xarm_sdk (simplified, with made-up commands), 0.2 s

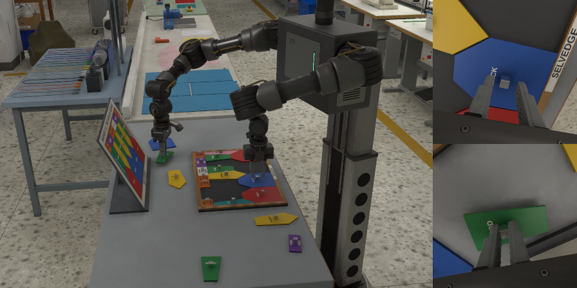R 544 -399 34, 1 0 -100, 57 82 0, 12. L 275 -47 42, 0 0 -100, -95 31 0, 31. Base. Camera 1076 1433 955, -35 -83 -42, -92 40 -2
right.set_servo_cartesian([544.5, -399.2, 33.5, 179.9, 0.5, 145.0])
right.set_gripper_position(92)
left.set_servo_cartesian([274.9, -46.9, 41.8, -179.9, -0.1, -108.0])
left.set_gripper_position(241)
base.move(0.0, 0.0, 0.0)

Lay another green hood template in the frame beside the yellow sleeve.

right.set_servo_cartesian([536.4, -383.0, 60.3, 180.0, 0.0, 150.5])
right.set_gripper_position(0)
left.set_servo_cartesian([278.5, -33.4, 60.7, -179.9, -0.1, -108.0])
